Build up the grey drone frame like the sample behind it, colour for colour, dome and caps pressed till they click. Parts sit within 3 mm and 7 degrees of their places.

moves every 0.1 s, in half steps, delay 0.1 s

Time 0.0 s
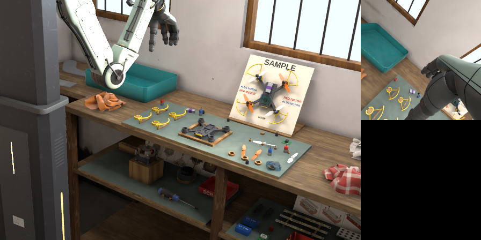C523 R481621732500600500546500589115t519487648i527625649m505626650r484626645e436633667

hold
B500500499
B500500495
B500500490
B500500484
B500500479
B500500475
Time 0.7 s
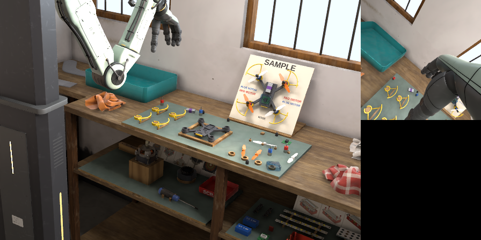C523 R484621729500600500548500588115t519487648i527625649m505626650r484626645e438633666

R501500498 B500500471
B500500466
B500500461
B500500457
B500500454
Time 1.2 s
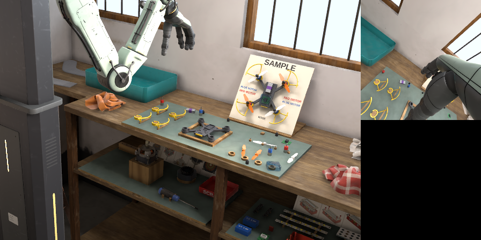C523 R499621716500600500560500580115t519487648i527625649m505626650r484626645e445633659

B500500451
R502500500 B500500447
B500500443
R500500498 B500500441
B500500438
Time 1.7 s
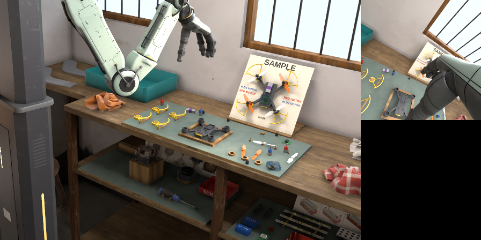C523 R517621693500600500575500566115t519487648i527625649m505626650r484626645e453633647

B500500436
B500500435
B500500433
B500500432
B500500431
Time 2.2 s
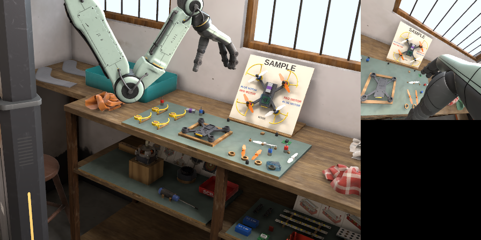C523 R531621663500600500588500548115t519487648i527625649m505626650r484626645e457633635

B500500431
B500500431
R500498500 B500500431
B500500432
B500500433
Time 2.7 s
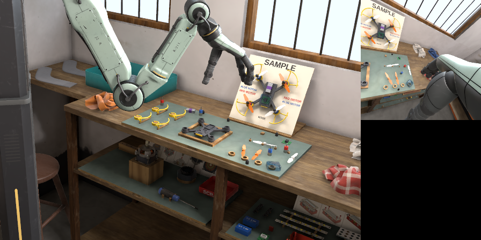C523 R538621622500600500598500520115t519487648i527625649m505626650r484626645e460633615

B500500434
B500500436
B500500438
B500500441
B500500444
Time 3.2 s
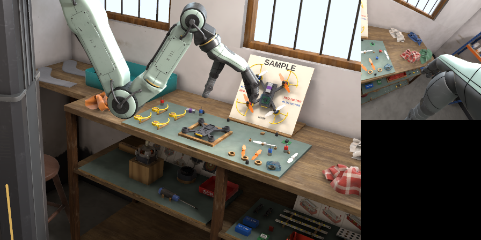C523 R536621590500600500600500498115t519487648i527625649m505626650r484626645e458633602

B500500447
B500500450
B500500453
B500500457
B500500462
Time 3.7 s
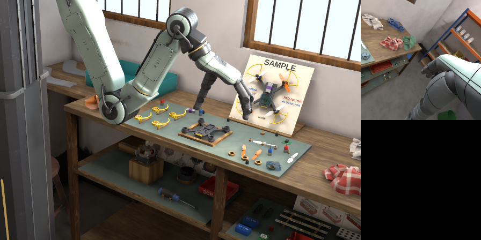C523 R527621562500600500597500477115t519487648i527625649m505626650r484626645e454633590

R500500503 B500500466
B500500470
B500500475
B500500480
B500500485
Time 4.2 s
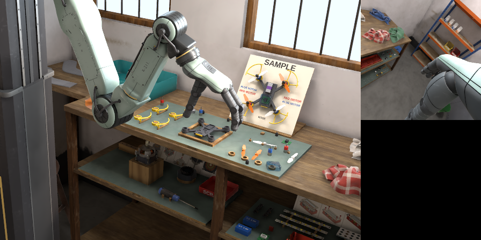C523 R519621545500600500594500465115t519487648i527625649m505626650r484626645e449633582

R502500501 B500500490
B500500495
B503500498
B512500500
B524500501
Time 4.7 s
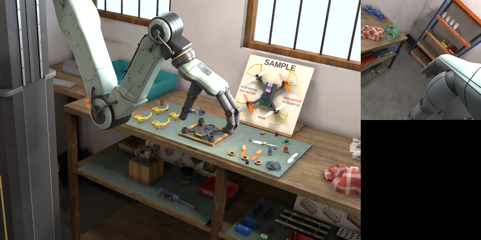C523 R517621542500600500593500462115t519487648i527625649m505626650r484626645e449633581

B535500500
B544500500
B550500500
B553500500
B552500500
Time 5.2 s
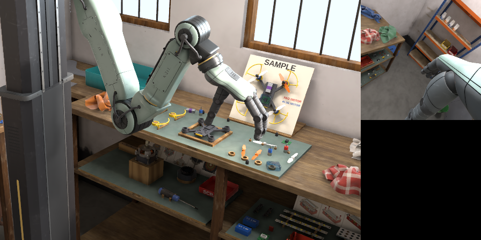C523 R536621534500600500593500462115t519487648i527625649m505626650r484626645e468633573

B548500500
B542500500
B533500500
B522500500
B510500501
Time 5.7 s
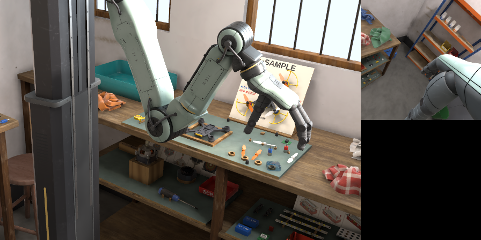C523 R561621524500600500593500462115t519487648i527625649m505626650r484626645e493633563

B502500505
B500500512
B501500522
R504502500 B502500531
R506502501 B503500540
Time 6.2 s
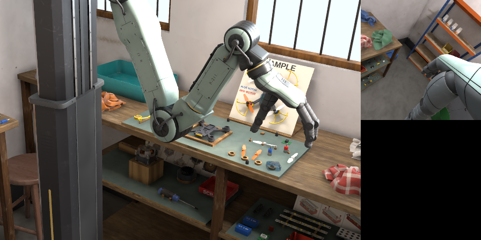C523 R563620528500600500594500465115t519487648i527625649m505626650r484626645e495633565

B504500547
B504500553
B504500557
R500500503 B504500561
B505500563
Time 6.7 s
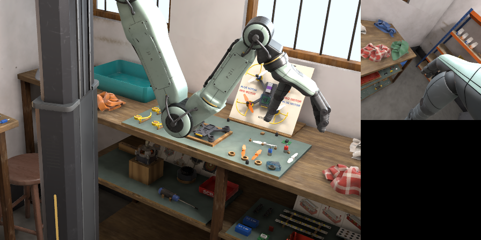C523 R577621552500600500599500483115t519487648i527625649m505626650r484626645e502633575

B505500564
B505500563
B504500561
B504500557
R499500498 B504500551
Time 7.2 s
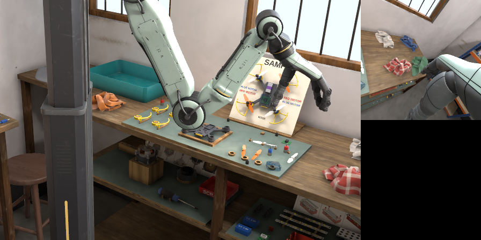C523 R587621590500600500600500510115t519487648i527625649m505626650r484626645e509633593

B504500545
B503500538
B502500530
B501500520
R498498496 B501500511
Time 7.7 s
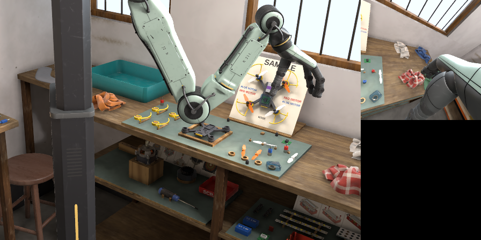C523 R589621611500600500597500525115t519487648i527625649m505626650r484626645e511633602

hold
R501500497
hold
hold
hold
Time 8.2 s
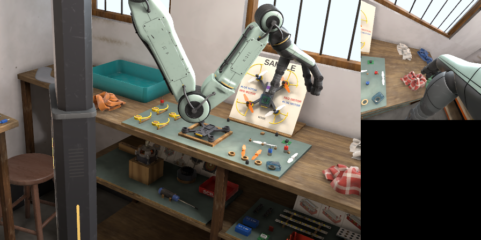C523 R589621612500600500597500526115t519487648i527625649m505626650r484626645e511633602

E506500
E524500
E553500
E586500
E615500
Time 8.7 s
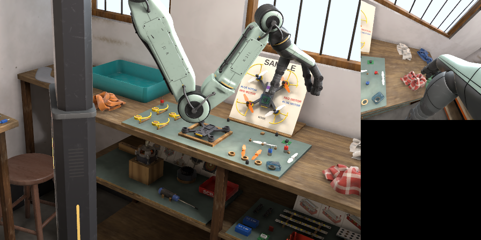C523 R589621612500600500597500526115t519487648i527625649m505626650r484626645e511633602

E635500
E645500
E645500
E634500
E612500
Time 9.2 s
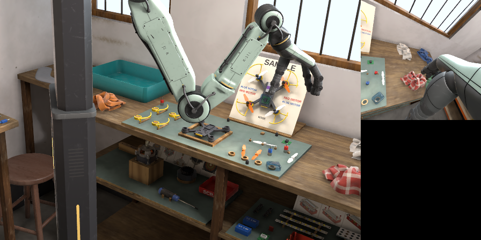C523 R589621612500600500597500526115t519487648i527625649m505626650r484626645e511633602

E581500
E547500
hold
hold
hold
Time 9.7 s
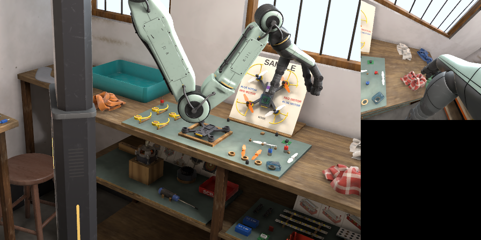C523 R589621612500600500597500526115t519487648i527625649m505626650r484626645e511633602

hold
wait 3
Ri498500500m500490500r500497500
Ri496500500m500464493r500471500
Ri494500499m501437469r501436480
Ri494500499m502441451r502430450
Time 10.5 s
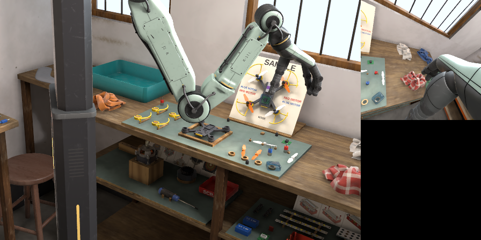C523 R589621612500600500597500526107t519487648i525625649m505602647r484609646e511633602

Rm504465449r503453442
Rm502488469r502484455
Rr501498480
Rm500499496r500500492
hold
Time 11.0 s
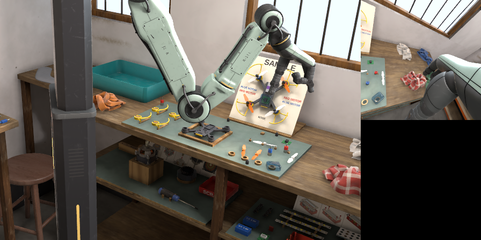C523 R589621612500600500597500526083t520487647i520625648m508552591r487548582e511633602

hold
R492508518500496500500t500501500i500494502
R481520539500492500500t500504501i500489502
R470532565500488500500t500507501i500486501
R458540587501482499500t500510501i500487500
R453546600501480499500t500511501i500490500
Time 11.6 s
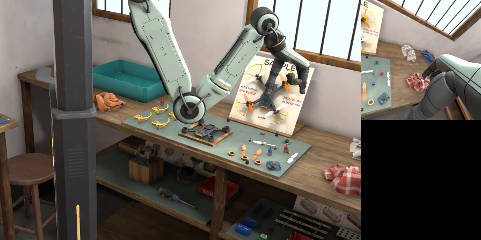C523 R585625620500600500595500531073t520491648i520614650m508552590r486548580e506636605

R451548604501480499500t500511500i500490500
R450548602501478499500t500511500i500489500
R450548602501478499500t500510500i500489500
R450548605501478499500t500510500i500489500
R449548608503478500500t500510500i500489500
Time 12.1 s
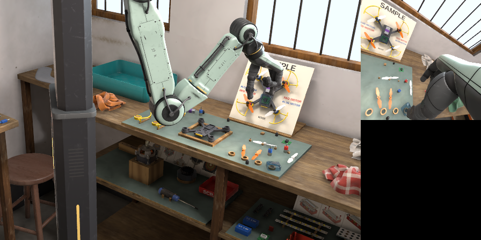C523 R570639652501600500586499551046t520509649i520595650m508552590r486548580e486642611

R451548607503478500500t500510500i500489500
R450548605503478500500t500510500i500495500
R450548605503478500500t500510500i500496500
R451548607504478499500t500510500
R451550607504478499500t500507498i501489498m500500499r500501498
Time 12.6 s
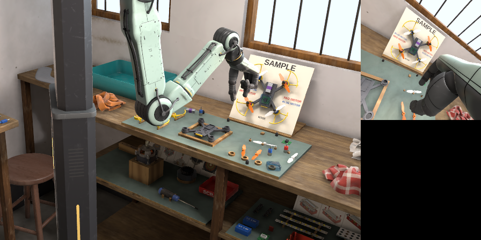C523 R557651678501600500575499567027t520522649i520585650m508552589r486548580e479642613

R450550605503478500500t500500499i500499500m500500501r500500499
R451548607503478500500t500501500m500500501
R452546605504480499500t500507499i500495499m500501500
R451548607504480499500t502520496i503481495m500500496r500500497
R451548607503478500500t500500501i500502500m500501500r500500501
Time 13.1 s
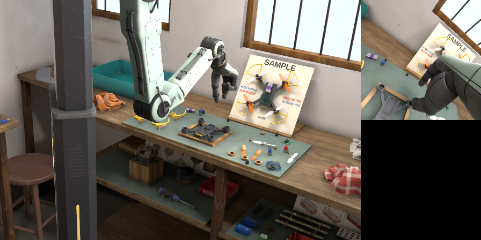C523 R543665708502600501559498580018t520529648i520581650m508552590r486548579e478642618

R451548607504478502500m500500501r500500501
R452546605506478500500t499489502
R452546605504478499500
R452546605503480500500t500499500
R456546597503480500500
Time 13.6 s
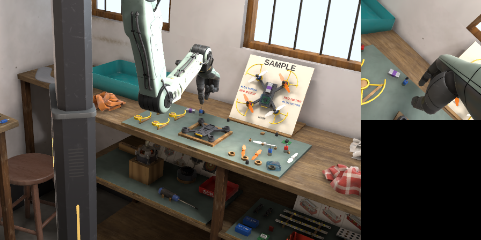C523 R529679737502600502541497591019t520530648i520582650m508553589r486548580e481639631

R460542584506482500500
R474532558504488502500
R487520531503494500500
R497508511
R501502501
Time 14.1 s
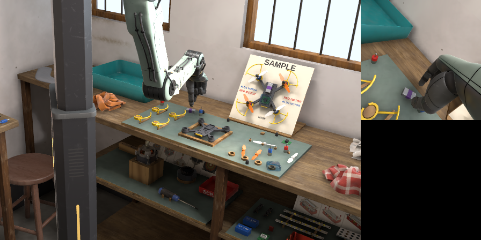C523 R520689756501600503528497596019t520529649i520583650m508553589r486548580e483634644

hold
hold
hold
R494514503500494500500
R489528502500490500500
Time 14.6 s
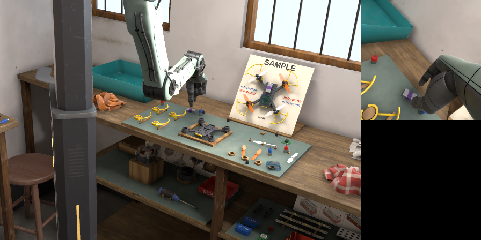C523 R520689756501600504528496596019t520529649i520583650m508553589r486548580e483634644

R491534502501492501500
R494530503503494500500
R497522500
R499512499
hold
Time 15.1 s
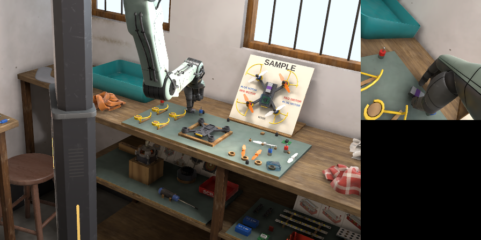C523 R518697757501600505522495597019t520529649i520583650m508553589r486548580e483634644

hold
hold
R500502500
R500504500
R500506500499500501500
R500506500
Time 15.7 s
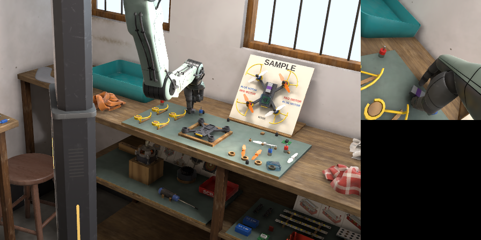C523 R518698757501600505522495597019t520529649i520583650m508553589r486548580e483634645

R501504499
R501506499
R500500500
hold
hold
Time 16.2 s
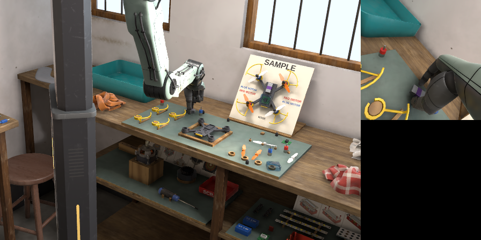C523 R518699757500600504522496597019t520530649i520583650m508553589r486548580e483633645

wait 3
Rt499501499i499501500
Rt500505500i500498501
Rt499508500i500494501
Rt500510500i501491500
Rt500505500
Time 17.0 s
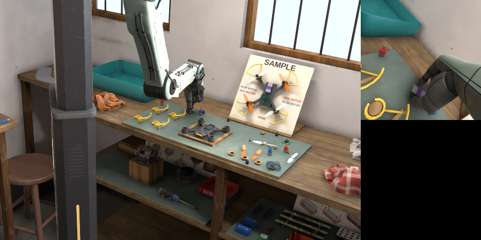C523 R518699757500600504522496597015t520533649i520581651m508553589r486548580e483634645

Rt500504500i501493500
Rt500502499i500496499
Rt501507498i501492498m500500497r500501497
Rt501512496i502488496m500500496r500500496
Rt501513496
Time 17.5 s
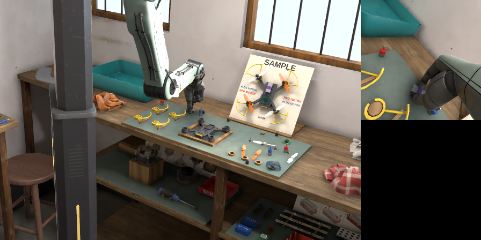C523 R518699757500600504522496597007t519538649i521574650m508553588r486549578e483634645

Rt501513496i502487496m500500496r500500497
Rm500500496r500500497
Rr500500497
Rm500500496r500501497
R503488494500496500500m500500496r500501497
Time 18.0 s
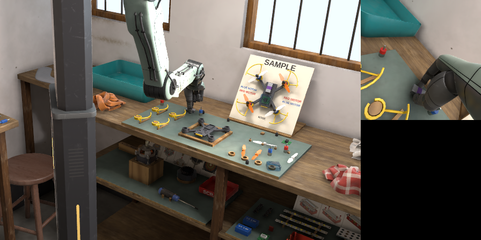C523 R518699757501600504522496597006t519539648i521574650m508553583r486548574e483634645

R504470486500492500500
R510456467500480500500m500500497r500501497
R518450443500464500500
R526456428500454500500t502513497m500501497r500501498
R528478418499448501500r500501498
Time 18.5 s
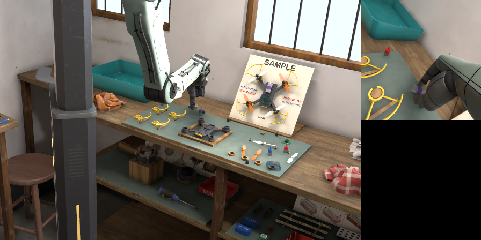C523 R521689748501600505502495600006t519539648i521574650m508553577r486550569e485636638

R530492414499444501500
R533498408497440503500
R533502403496438501500
R535502401499438501500
R534502404497440503500
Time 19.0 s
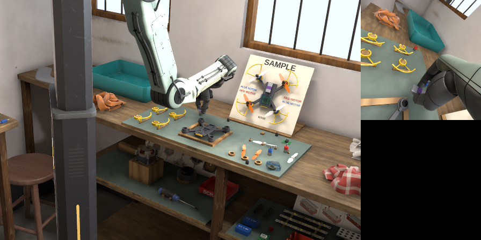C523 R529687725499600504454496589007t519539649i521574650m508554576r486551567e492636633

R531506415496446501500
R523514433496456501500
R515518460496472501500
R507516481497486500500
hold
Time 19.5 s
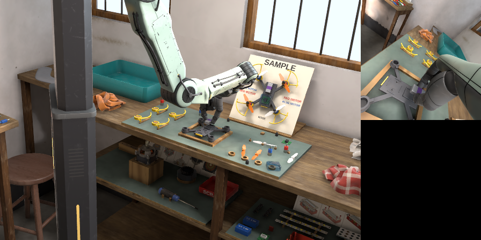C523 R536690705497600503420496559007t519539649i521574650m508554576r486551567e500633633

R501502499
hold
hold
hold
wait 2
R501502499500500506500
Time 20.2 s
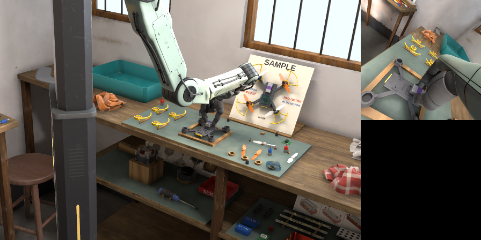C523 R536691704497600502419497559007t519539649i521574650m508554576r486551567e500633633

R503504494502502520500
R505504493503502527500
R504506496502502517500
R503506500
R500504500
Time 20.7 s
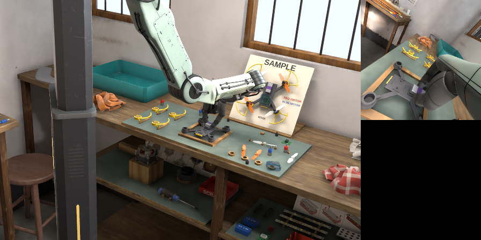C523 R536692703483598503421484559007t519539649i521574650m508554576r486551567e506631635

R500500500499500496500
R499502501497500484500
R494506503497500479500
R493506501498500483500
R496504498500500492500
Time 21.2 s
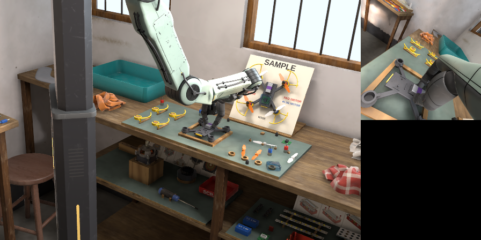C523 R536693703492600502420493560007t519539649i521574650m508554576r486551567e502632634

hold
R500502500
hold
hold
Rt502508498i501492498
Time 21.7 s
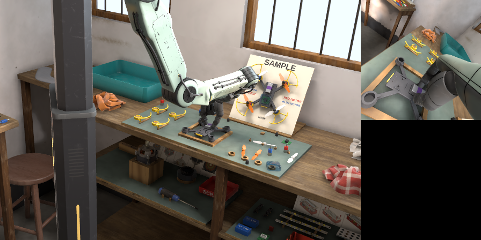C523 R536693703496600502420496560007t519538649i521574650m508554576r486551567e500633633

R500500500t500502500i500498500
Rt500499500i500501500
hold
Rt500499500i500501500
R500498500t500499500i500501500
R499486501t500496500i499504500
R500474506t500493499i499506499m500499505r500498504
R497468527500504500500t500495500r500497507
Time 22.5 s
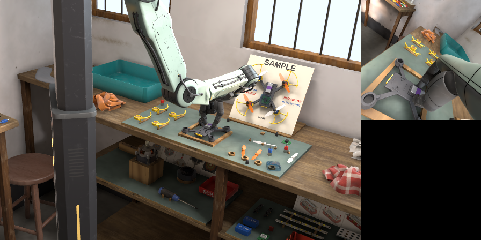C523 R536691704496600502420496560012t519535649i520578651m508554576r486551567e500634633

R495470554500508500500i500502500m500499509r500498509
R493482579500510500500r500499507
R491496597501514501500t501500500m500501505r500500505
R489500607503516500500m500500503r500500503
R488498608503516500500m499500503
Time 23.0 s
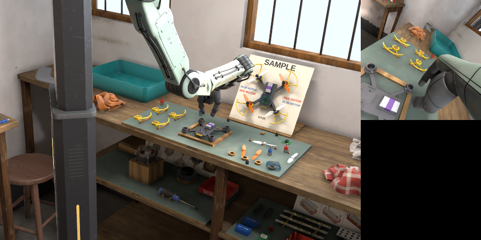C523 R534686723496600502426495567018t519531649i520582650m508553585r486548578e503629641

R488498606503514500500r500500501
R491500597504514499500m500500502
R494500573504512499500m500500502
R495498548503508500500
R497498524503504500500
